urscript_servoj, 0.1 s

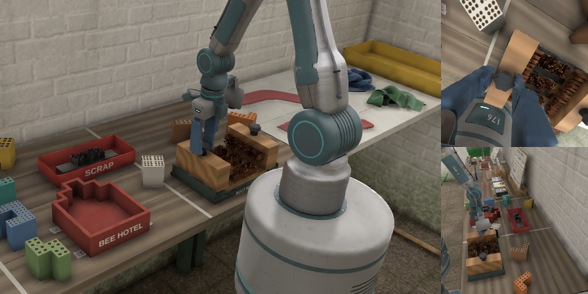R joints -2 19 136 0 25 169, 393 12 130, 0 0 -100, 22 -98 0, 40. Torso joints 247. Base. Camera -560 900 843, 62 -62 -48, -66 -75 11
servoj([-0.0319, 0.3317, 2.3807, -0.0020, 0.4292, 2.9556])
rq_move(142)
set_torso([0.247])
set_base([0.000, 0.000, 0.0000])

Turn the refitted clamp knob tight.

servoj([-0.0298, 0.3328, 2.3790, 0.0002, 0.4314, 2.9490])
rq_move(124)
set_base([0.000, 0.000, 0.0003])
